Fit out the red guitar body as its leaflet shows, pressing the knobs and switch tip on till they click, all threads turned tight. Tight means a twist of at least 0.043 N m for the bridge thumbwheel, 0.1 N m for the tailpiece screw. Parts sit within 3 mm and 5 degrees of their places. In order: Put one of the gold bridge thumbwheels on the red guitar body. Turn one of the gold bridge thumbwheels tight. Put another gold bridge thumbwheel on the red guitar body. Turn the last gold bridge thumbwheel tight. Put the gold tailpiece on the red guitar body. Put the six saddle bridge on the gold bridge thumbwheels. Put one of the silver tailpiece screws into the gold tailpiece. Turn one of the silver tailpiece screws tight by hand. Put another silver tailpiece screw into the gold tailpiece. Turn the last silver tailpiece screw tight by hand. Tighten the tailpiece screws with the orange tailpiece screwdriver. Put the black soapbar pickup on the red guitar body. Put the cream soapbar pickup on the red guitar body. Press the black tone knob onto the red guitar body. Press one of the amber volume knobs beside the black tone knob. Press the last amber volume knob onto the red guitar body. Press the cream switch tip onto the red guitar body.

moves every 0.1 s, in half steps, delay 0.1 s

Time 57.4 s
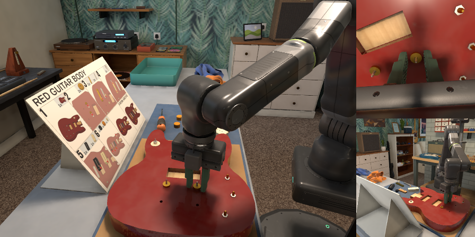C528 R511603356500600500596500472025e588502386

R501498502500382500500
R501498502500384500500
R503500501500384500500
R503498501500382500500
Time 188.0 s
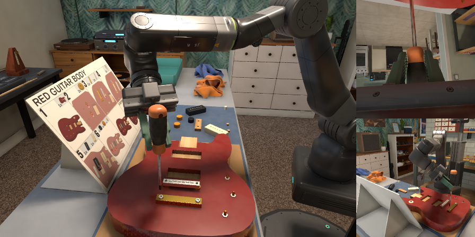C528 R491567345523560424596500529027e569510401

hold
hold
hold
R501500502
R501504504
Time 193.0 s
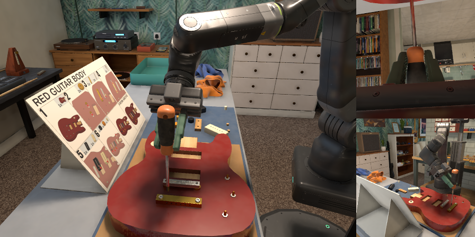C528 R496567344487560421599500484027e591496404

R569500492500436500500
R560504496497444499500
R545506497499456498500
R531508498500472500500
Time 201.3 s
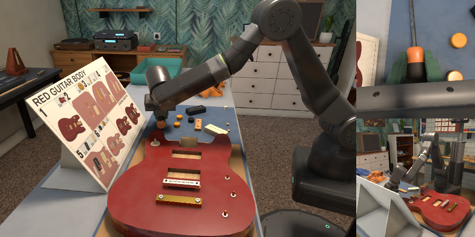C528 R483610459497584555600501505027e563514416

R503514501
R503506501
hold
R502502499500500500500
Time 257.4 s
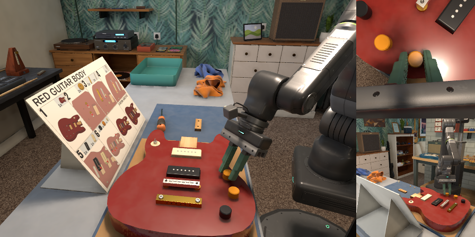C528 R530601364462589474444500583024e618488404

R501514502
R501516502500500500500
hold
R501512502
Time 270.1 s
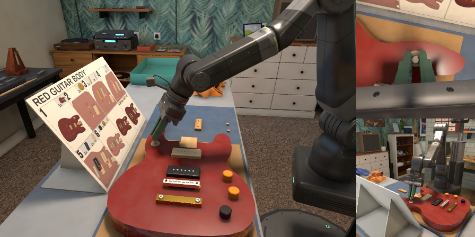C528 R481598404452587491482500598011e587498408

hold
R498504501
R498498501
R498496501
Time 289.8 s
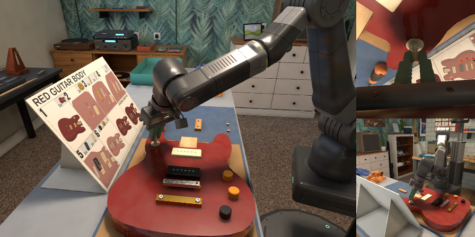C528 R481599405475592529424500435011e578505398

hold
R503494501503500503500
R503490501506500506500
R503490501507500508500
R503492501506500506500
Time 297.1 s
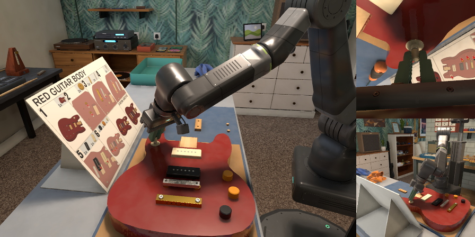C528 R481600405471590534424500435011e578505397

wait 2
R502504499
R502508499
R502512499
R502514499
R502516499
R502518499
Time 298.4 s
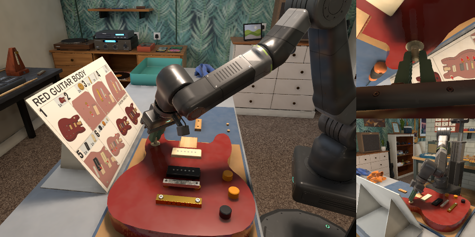C528 R481600405471589534424500435011e578505397

R502500499
hold
R502498499
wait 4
R502496499
hold
hold
hold
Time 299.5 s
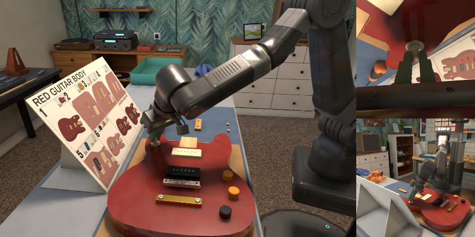C528 R481600405472590534424500435011e578505397

R502494499
hold
hold
R502494499499500503514
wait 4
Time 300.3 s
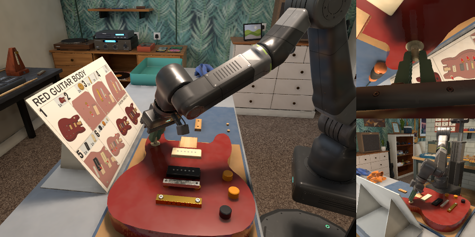C528 R481600405471590534424500436011e578505397

hold
hold
hold
R503484503
R503466503499502498503
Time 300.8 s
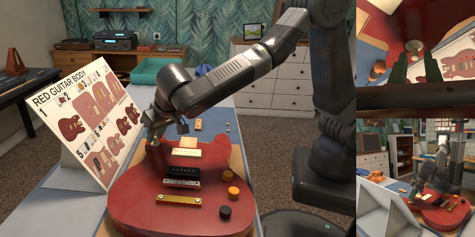C528 R481599405471590534424499435025e578504397

R510442503494516496500
R518428502487534492508
R529432505476558487500
R539448507465580485514
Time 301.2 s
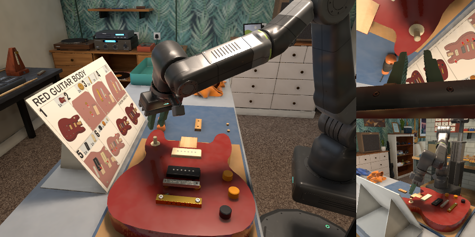C528 R484587405481593531413499451030e581503399

R543462508460590489500
R543470508458592496506
R544476505459592504500
R545480507459590510506
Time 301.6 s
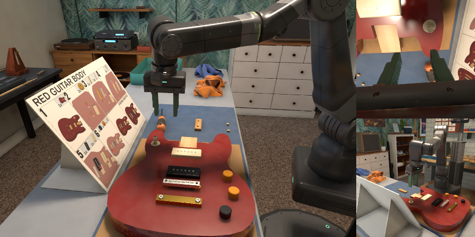C528 R492579407500600507401498516045e582501404

R545482507462590518500
R543484508466590523505
R541486507470588528500
R538488506477582530503
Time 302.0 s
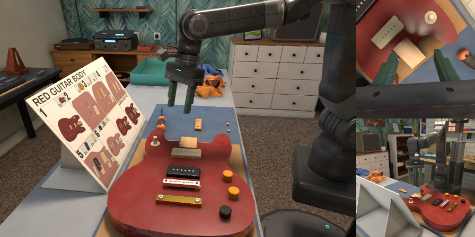C528 R501576408481597485434499575056e598493412

R534490505484568527500
R527492503491550522500
R516496503495534515500
R509498501497520510500
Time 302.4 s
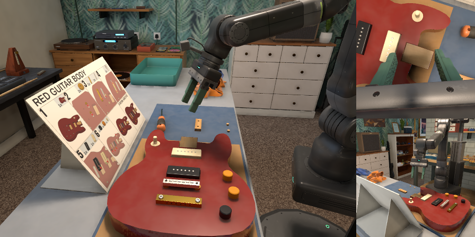C528 R508574409457589489475500597059e618487414

R504498501499508504500
hold
hold
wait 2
R500502500500502500500
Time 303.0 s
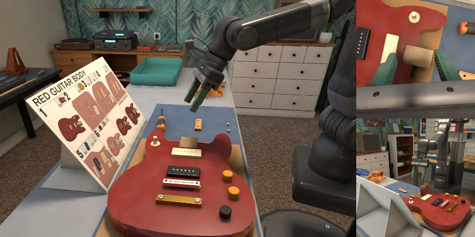C528 R508574409454588491481500598059e621487414

hold
hold
hold
hold
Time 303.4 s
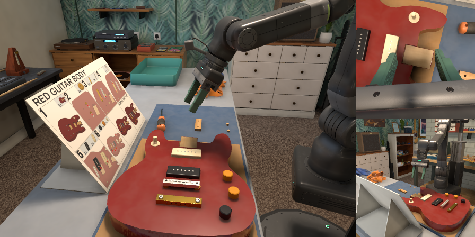C528 R508574409453588491482500598059e621487414

hold
hold
hold
hold
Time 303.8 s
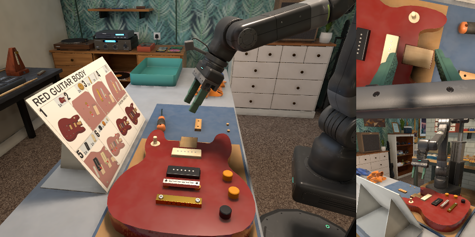C528 R508574409453588491482500598059e621487414

hold
hold
hold
hold
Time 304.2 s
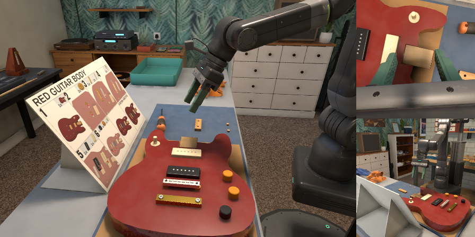C528 R508574409453588491482500598059e621487414

done
